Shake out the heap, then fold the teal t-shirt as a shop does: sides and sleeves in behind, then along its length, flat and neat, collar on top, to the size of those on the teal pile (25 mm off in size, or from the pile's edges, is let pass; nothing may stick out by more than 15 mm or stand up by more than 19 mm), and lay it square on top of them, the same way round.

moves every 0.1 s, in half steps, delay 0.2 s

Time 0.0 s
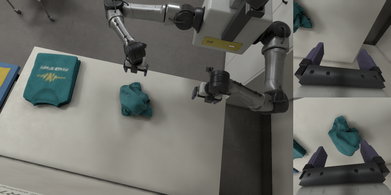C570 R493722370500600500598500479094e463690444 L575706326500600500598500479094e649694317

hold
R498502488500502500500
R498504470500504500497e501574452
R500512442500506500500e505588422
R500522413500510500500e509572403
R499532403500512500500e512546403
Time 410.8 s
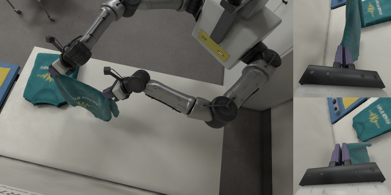C570 R404679344421560486523549584005e484655419 L460689323419557489523550584004e574665297

R468498488489490509500 L474510504488488510500
R473498486489490509500 L474512504489488509500
R473500486489488509500 L474514504489488509500
R472498489488488510500 L474514504491490511500
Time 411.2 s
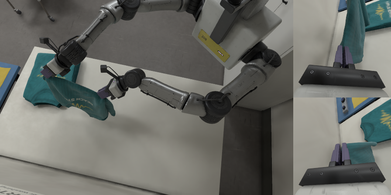C570 R397679341419553475513557581005e483658418 L454691324416550478513558581004e569666302

R472500489488490510500 L474512506491490511500
R472500489489490509500 L474512506489488509500
R474500488491488511500 L474514506488488510500
R474502491491488511500 L474514506489490509500
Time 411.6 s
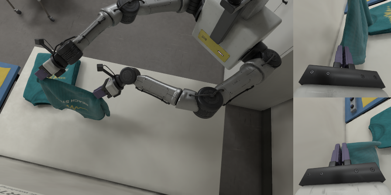C570 R392679339418546466504563577005e483662417 L449693324415543469504563578004e564669308

R476500494489490509500 L477514507491490508500
R481500493491492508500 L480512504491492508500
R488500495494494505500 L485510505492494506500
R492502497495498504500 L491504502
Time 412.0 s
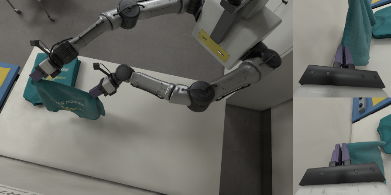C570 R386679337419537455492569572005e483667413 L443697326416534459493569572004e559673316

L496502501498498501500
L498500501
hold
hold
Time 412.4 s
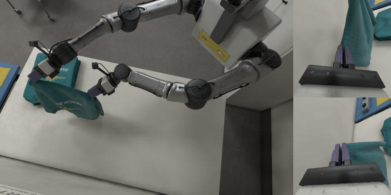C570 R385679336418534453489571570005e484669411 L441698326416531456490571570004e557675319

hold
hold
L502500499
R498500501500498500500
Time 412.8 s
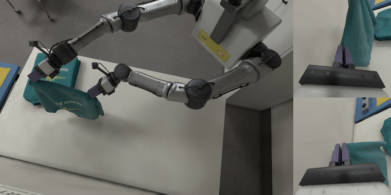C570 R385679336418534453489571570005e484669411 L442698326416531456490571570004e557675319

hold
hold
hold
hold
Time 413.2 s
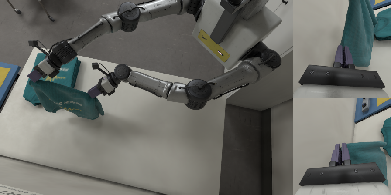C570 R384679337419534453489571570005e484669411 L442698326416531456490571570004e557675319

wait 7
R500502503 L501502504
R501508510 L501508510
R501514520498500501500 L501514520498498501500
R504520526497500500500e479488555 L502520527
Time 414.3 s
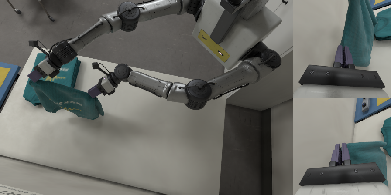C570 R384680337419534453489571570005e484669412 L442698327416531456490571570004e557675319

R503524531e480488554 L502522530497498500500
R503524531497498500500 L501522528
R503524531 L501520528497500500500
R502522530497498500500 L501520528
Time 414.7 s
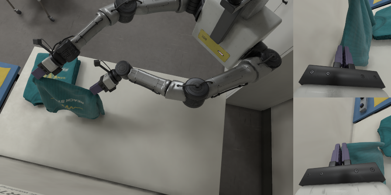C570 R385684343419534452489572569005e480667422 L442703332416530455489572569004e556677321

R502522530497500500500 L501522528498498501500e490502522
R502520530497500500500 L501522528497498503500e488494526
R500520531496500501500 L499520530496500501500e488496526
R499520533494500502500 L499520530494500500500
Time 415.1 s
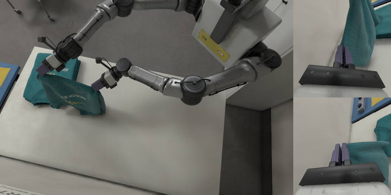C570 R386689349419533451489573568005e477668432 L442707339416529454488572568004e554679325

R499522533494500502500 L499520530494500500500
R499520533494500500500 L499520530496500501500
R499520533494500500500 L499520530494500502500
R499518533494500502500 L496520529494500502500
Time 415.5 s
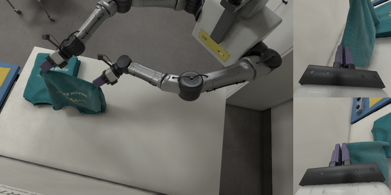C570 R386693355419530450488575565005e475671441 L442711344416528453488575565004e552680330

R496520532494500502500 L496520532493500501500
R496518532494500500500 L498520531494500500500
R496516529494500500500 L496516527496502501500
R498512525496500501500 L497514521496502501500
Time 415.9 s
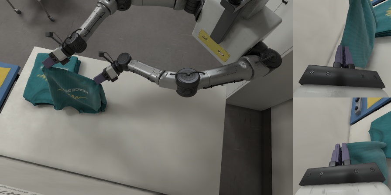C570 R385698363418527449488578562005e474675449 L442716352416524452487578562004e550683336

R497510518 L497510515496500501500
R498508513498500501500 L498506510
L500504506
hold
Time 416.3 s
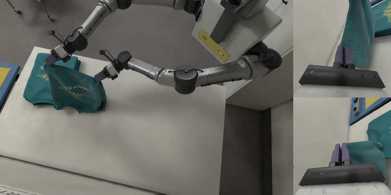C570 R385700368418526449488579560005e474678454 L441719355415523452487579560004e549686340

hold
L499498498
hold
hold
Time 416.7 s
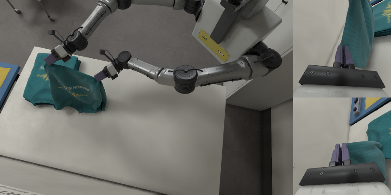C570 R385701369418526449487579560005e474678455 L441719356415523452487579560004e549686341

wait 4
R500498497 L500500497
R502500490 L502500493 B500500498
R503500482500498500500 L504500486500498500500 B500500495
R505500472 L507500478500496500500 B500500491
R506498464500496500500 L509500471500494500500 B500500488
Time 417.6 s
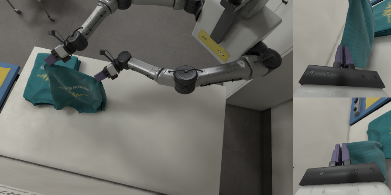C570 R385701368418526449487579560005e474678455 L441719356415523452487579560004e549686341

R509500453500494500500 L511500464500494500500 B500500485
R511500446500492500500 L513500460500494500500 B500500483
R513500439498492501500 L516500454500492500500 B500500481
R514498436498492501500 L517500452500492500500 B500500480
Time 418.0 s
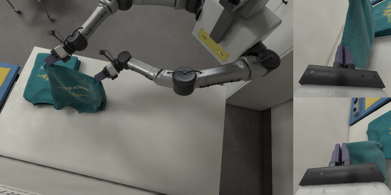C570 R385701368418526449488579560005e475678453 L441719356415523452487579560004e548685338

R515500432500492500500 L518500448500490500500 B500500479
R517500428500490500500 L520500446500490500500 B500500477
R516500426500490500500 L520500446500490500500 B500500477
R516500429500490500500 L519498445498490501500 B500500477
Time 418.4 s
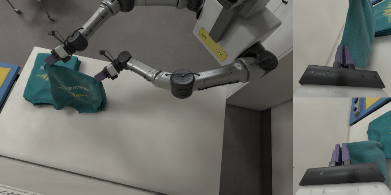C570 R385701368418525449487579560005e478679451 L441719355415523452487579560004e545684334

R514498430500492500500 L517498446497490500500 B500500478
R514498433499492498500 L517500449499492498500e510488465 B500500479
R513498439500492500500e509492445 L516500454500492500500e508486467 B500500480
R513498444500494500500 L516500457500492500500 B500500482
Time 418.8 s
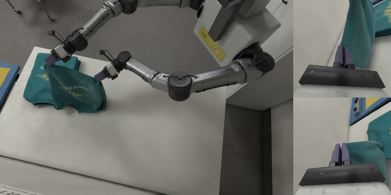C570 R385701368418526449487579560005e482678447 L441719356416522451487580559004e542683331

R509498453500494500500 L513498466500494500500 B500500485
R507502459 L510502468500496500500 B500500487
R507500468500496500500 L508500475500496500500 B500500490
R503500479 L504500483 B500500493
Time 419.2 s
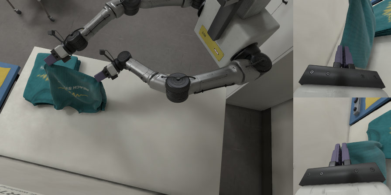C570 R385701368418526449488579560005e485677443 L441719356415523452487579559004e539681329

R501500489 L502498493
hold
L500500500
hold
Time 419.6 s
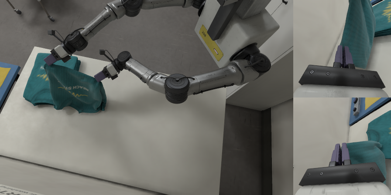C570 R385700368418526449488579560005e487677441 L441719356415523452487579559004e538681327

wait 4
L500498500
R500498500e500502500 Le500504497
Re500502500
Re500504500 Le502508496
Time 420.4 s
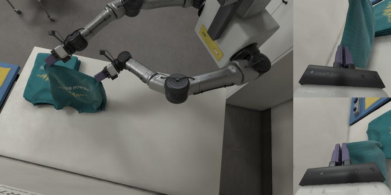C570 R385701368418526449488579560005e487677441 L441719356415523452487579560004e538681327

Re502504499 Le502508496
Re502510499 L499500498e502512496
Re502510499 Le502512496
R500496500e503510497 Le502514496
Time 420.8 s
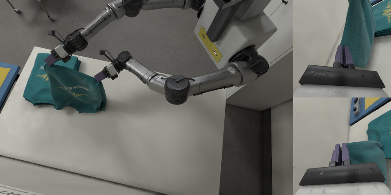C570 R385701368418526449488579560005e487678441 L441719356415523452488579560004e538683327

Re505514496 Le502516496
Re505516496 Le503516497
Re503518497 Le503516497
Re503522497 Le503518497
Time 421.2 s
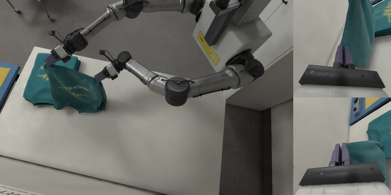C570 R385700368418526449488579560005e488681440 L441719356415523452487579560004e539686326

Re505526496 Le503518497
Re505530496 Le504520499
Re503532495 Le504520499
Re505532493 Le504520499
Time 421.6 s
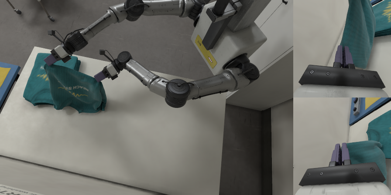C570 R385700368418526449488579560005e489685440 L441719356415523452487579560004e540689325

Re503532492 Le504518499
Re505530490 Le504518499
Re504528489 Le503516500
Re504526489 Le503516500
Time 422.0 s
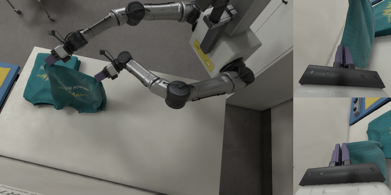C570 R385700368418526449488579560005e490692438 L441719356415523452488579560004e541694325

R498502501e504524489 L500500500e503514500
Re504520489 Le503512500
hold
Re503512492 Le501506502
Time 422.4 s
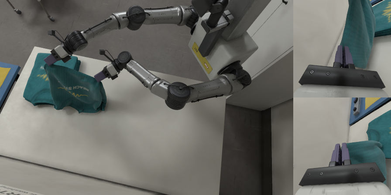C570 R385700368418526449488579560005e490698436 L441719356415523452487579560004e542697325

L499502498
hold
L500498500
hold
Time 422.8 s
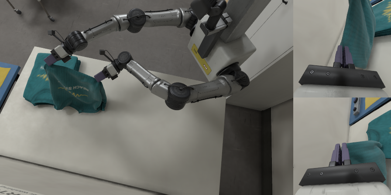C570 R385701368418526449488579560005e491700435 L441719356415523452488579560004e542699325

hold
R500502500
hold
hold
